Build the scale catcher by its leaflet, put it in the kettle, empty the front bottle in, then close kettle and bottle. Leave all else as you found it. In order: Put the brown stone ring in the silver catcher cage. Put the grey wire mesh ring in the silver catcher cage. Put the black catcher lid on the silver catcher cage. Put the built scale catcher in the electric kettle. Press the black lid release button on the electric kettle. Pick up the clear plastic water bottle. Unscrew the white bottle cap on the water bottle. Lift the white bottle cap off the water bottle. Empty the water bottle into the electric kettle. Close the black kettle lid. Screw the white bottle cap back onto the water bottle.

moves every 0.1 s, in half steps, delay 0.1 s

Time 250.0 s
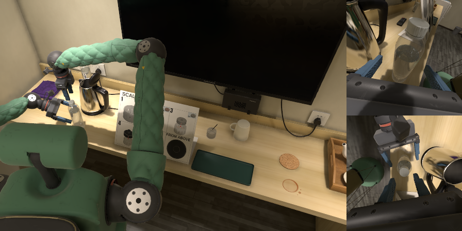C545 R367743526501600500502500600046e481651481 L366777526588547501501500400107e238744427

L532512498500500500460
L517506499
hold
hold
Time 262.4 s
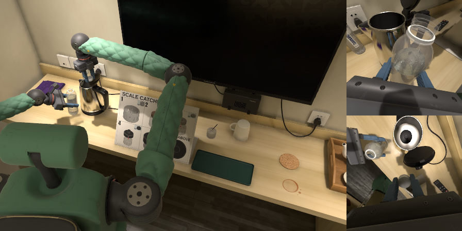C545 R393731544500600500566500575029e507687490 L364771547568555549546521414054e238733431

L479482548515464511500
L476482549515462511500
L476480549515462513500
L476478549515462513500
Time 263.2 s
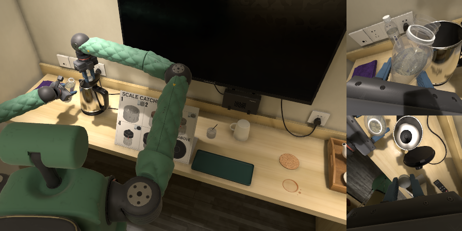C545 R393731544500600500566500575029e507687490 L354765568523549584576545453054e244739439

L475478545515464513500
L477476541515466519500
L483478533516470524500
L491478522513480531500
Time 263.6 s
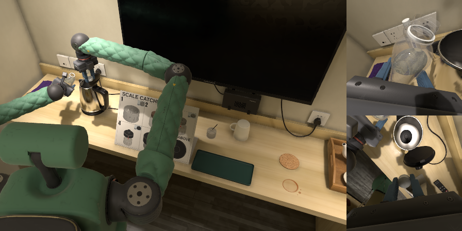C545 R393731544500600500566500575029e507687490 L349761578497541591579557477054e251742447

L496480511512488535500
L503478503511494539500e528494532
L507482498509496538500e521492526
L508482496508498536500e520492523
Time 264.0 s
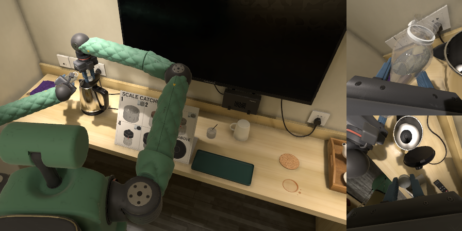C545 R392731544500600500566500575029e507687490 L348758580481530594563577488054e256742453

L508488496504500528500
L505490497503500518500
hold
hold
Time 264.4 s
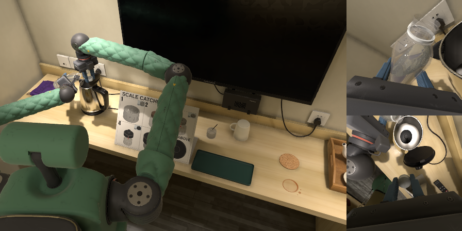C545 R393732544500600500566500575029e507686490 L349756580476524594549586491054e258740456

hold
hold
L501492498501500509500
L498486499503500518500
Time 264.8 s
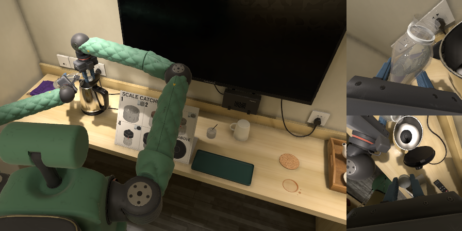C545 R393731544500600500566500575029e507686490 L349756580476524594549587491054e258740456

L496482499505500525500
L496480499504500526500
L497478497504500526500
L499476497505500525500
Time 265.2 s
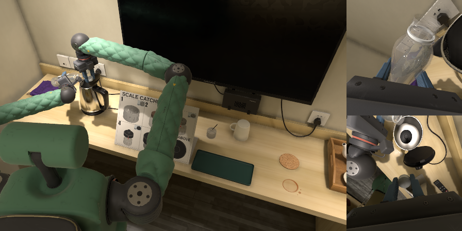C545 R393731544500600500566500575029e507686490 L348753580473517595534594493054e259738457

L499478497505500523500e509490511
L501480498504500520500e509490511
L501482498505500518500e506492508
L503482499503500516500
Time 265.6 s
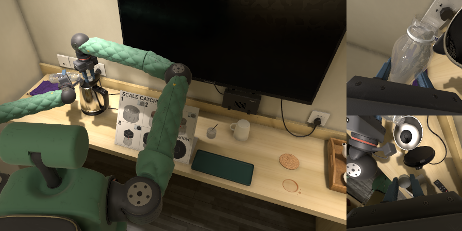C545 R393731544500600500566500575029e507687490 L347750580471510595519598496054e259735458

L503486499502500513500
L503488497501500509500
L503490497502500507500
L503490497502500507500
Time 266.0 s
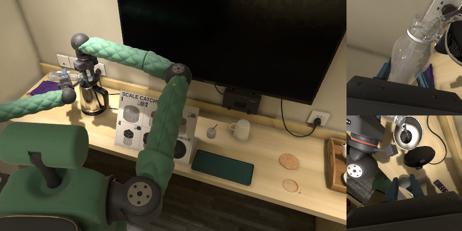C545 R393731544500600500566500575029e507686490 L347748580470506595511599498054e259734458

L503490499502500507500
L503490499502500507500
L503490499502500507500
L503490497502500507500
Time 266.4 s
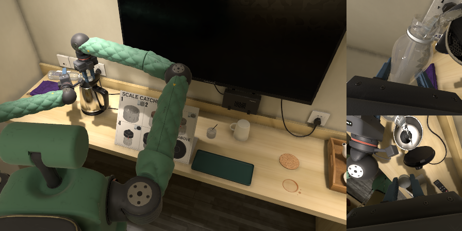C545 R393731544500600500566500575029e507686490 L347747580470503595507600499054e259733458

L503490497500500506500
L503490497500500506500
L503490497502500507500
L503490497502500507500
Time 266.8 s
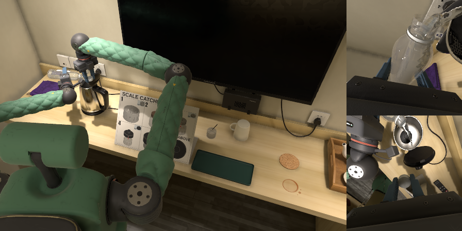C545 R393731544500600500566500575029e507686490 L348746580470502595503600499054e259733459

L503490497502500507500
L503488499502500507500
L503490497502500507500
L503490497500500506500
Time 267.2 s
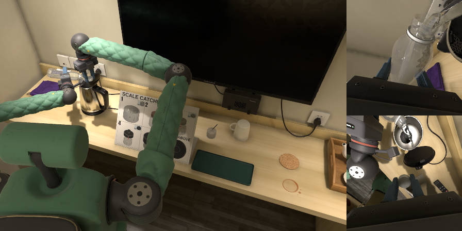C545 R393731544500600500566500575029e507686490 L348745580470499595498600500054e259732459

L503490497500500506500
L504490499502500507500
L505490497502500507500
L505490497502500507500
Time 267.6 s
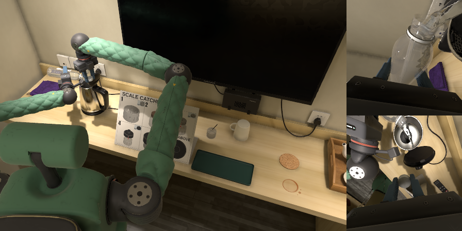C545 R393731544500600500566500575029e507686490 L348744580470497595493600501054e260732459

L503490497502500507500
L503490497502500507500
L503490497500500506500
L505490497500500506500
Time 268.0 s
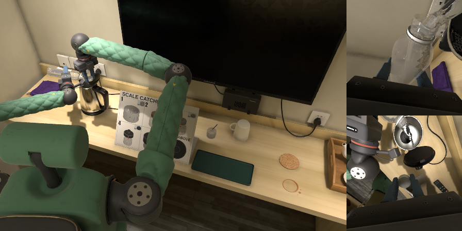C545 R393731544500600500566500575029e507687490 L348743580470495595489599502054e260731459

L505490497503500505500e508494509
L505490497503500505500e508494509
L505488497502500507500e510498509
L505492497500500506500
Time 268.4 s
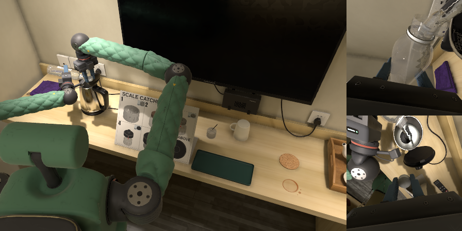C545 R393731544500600500566500575029e507686490 L349742580470493595485599503054e260729460

L505490497500500506500
L505490497502500507500
L505490497502500507500
L505490497502500507500
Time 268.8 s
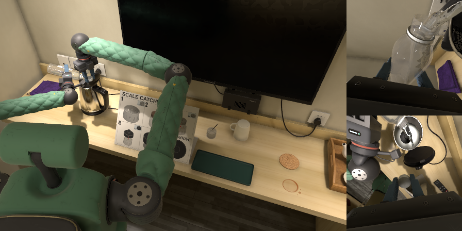C545 R393731544500600500566500575029e507687490 L350741580471491595480598504054e260728460

L505486497501500509500
L508484496503500511500
L509484497502500513500
L509486497503500516500
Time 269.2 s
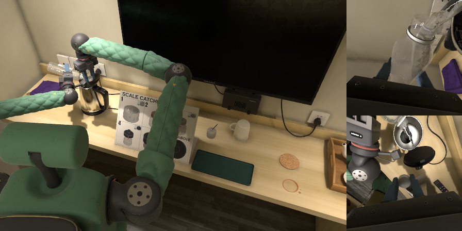C545 R393731544500600500566500575029e507686490 L350739580472487595473596505054e260727461

L511482497503500518500
L514480496505500518500
L516476495504500520500
L516478495504500522500e511486512
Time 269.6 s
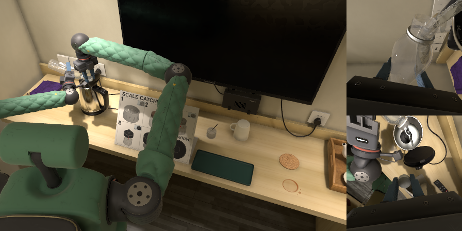C545 R393731544500600500566500575029e507686490 L352736580473482595462592507054e261726461

L516478495505500525500
L518478495505500525505
L518480495504500522500
L518480495504500520500
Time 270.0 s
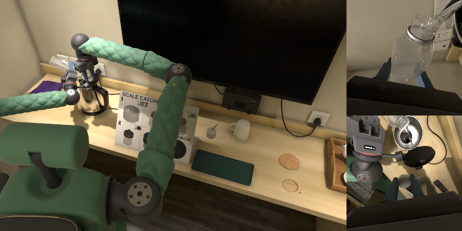C545 R393731544500600500566500575029e507687490 L356732579477475594447584509054e262722463

L514486494503500516500
L510488495503500511500
hold
L503494499501500503500
